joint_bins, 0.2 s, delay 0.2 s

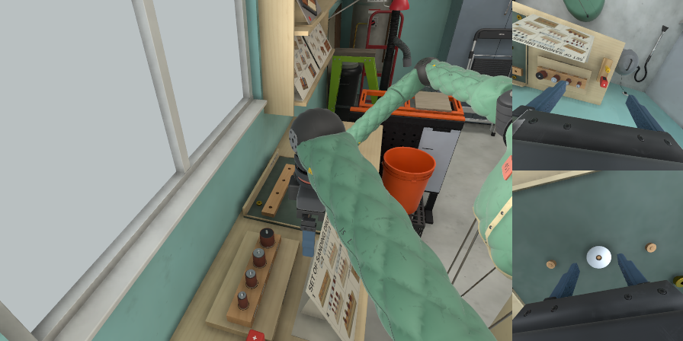R joints 75 74 -110 112 -109 60 -132, 578 -483 57, 0 0 -100, 6 100 0, 70. L joints 105 64 -83 121 106 -104 59, 619 315 584, 0 0 -100, 0 100 0, 110. Torso joints 863. Base. Camera 581 770 1058, 25 -77 -59, -96 -26 -6

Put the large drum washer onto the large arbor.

128 128 128 128 128 128 128 162 128 128 128 128 128 128 128 255 128 128 128 128
